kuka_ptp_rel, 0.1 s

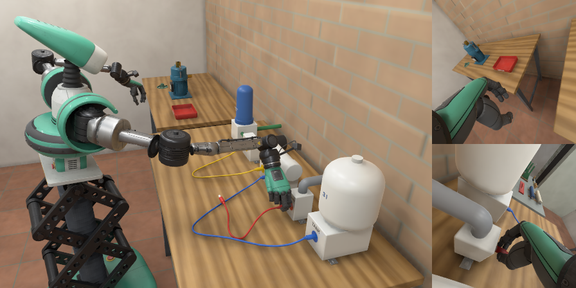R joints 85 53 -85 50 51 -88 113, 562 -597 58, 11 -4 -99, -35 -94 0, 9, tips 14 32 125, 24 55 126, 7 57 125, -10 43 56, -22 42 51. L joints 53 109 -51 129 65 -55 75, 423 425 151, 8 -12 -99, -82 -57 0, 30, tips 15 -24 124, 24 -69 125, 6 -69 125, -10 -40 66, -21 -39 60. Torso joints 241. Base. Camera -134 -1327 793, 45 77 -45, 86 -51 -1

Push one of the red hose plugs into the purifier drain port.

R: PTP_REL {A1 -0.01, A2 -0.03, A3 0.00, A4 -0.06, A5 0.00, A6 0.02, A7 -0.02}
R: GRIP(0.0)
L: GRIP(30.5)
